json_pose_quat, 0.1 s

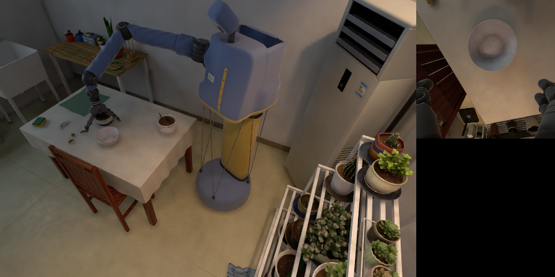R 753 -530 954, 8 13 -99, -99 8 -7, 152, tips 0 -113 162, 15 111 164, -15 111 164. Base. Camera 1033 899 2140, -47 -52 -72, -75 66 2
{"arm": {"position": [0.753, -0.530, 0.954], "rotation": [0.075, -0.678, 0.731, 0.020], "gripper": 0.152, "thumb": [0.000, -0.113, 0.162], "index": [0.015, 0.111, 0.164], "middle": [-0.015, 0.111, 0.164]}, "base": [0.000, 0.000, 0.000]}

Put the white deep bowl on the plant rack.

{"arm": {"position": [0.749, -0.561, 0.925], "rotation": [0.024, -0.714, 0.699, 0.002], "index": [0.015, 0.111, 0.163]}}
